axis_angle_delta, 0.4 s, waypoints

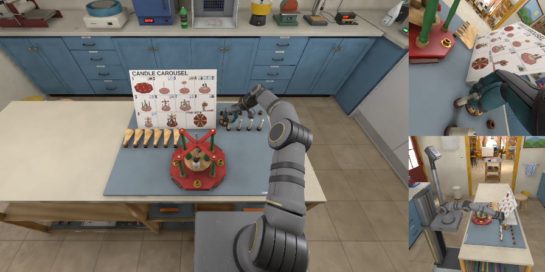R 625 29 79, -1 0 -100, 34 94 -1, 8, tips 13 27 104, 20 48 106, 5 48 105. Base. Head 0 52. Camera 16 159 721, 62 0 -78, 0 -100 0

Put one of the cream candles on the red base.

position: -1.2 1.7 4.7; rotation: -0.01 -0.02 1.00 5.7; gripper: 0.0; thumb: 0.1 0.9 -0.2; index: -0.1 -0.4 -0.2; middle: 0.0 -0.4 -0.2
base: 0.0 0.0 0.0
head: -0.1 0.0
